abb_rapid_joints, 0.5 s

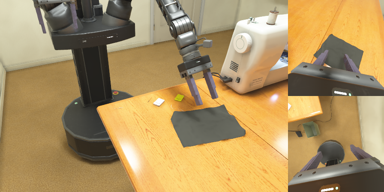R joints -14 -6 -1 123 -21 69 22, 374 -196 252, 0 0 -100, 0 -100 0, 110. L joints -9 67 -17 53 -22 24 23, 832 200 77, 62 8 -78, 11 -99 -1, 61. Torso joints 524. Camera 1330 -266 541, -75 34 -57, 42 91 -1
T_ROB_R: MoveAbsJ [-14.0,-5.7,-0.9,122.8,-21.0,69.0,21.8], vmax, fine, tool0;
T_ROB_R: g_MoveTo 110.0;
T_ROB_L: MoveAbsJ [-8.7,66.8,-17.3,52.9,-21.6,24.3,22.7], vmax, fine, tool0;
T_ROB_L: g_MoveTo 61.3;
Set_torso [523.8];

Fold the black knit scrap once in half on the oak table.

T_ROB_L: MoveAbsJ [-5.7,68.1,-2.4,44.6,-20.3,32.9,2.1], vmax, fine, tool0;
T_ROB_L: g_MoveTo 22.3;
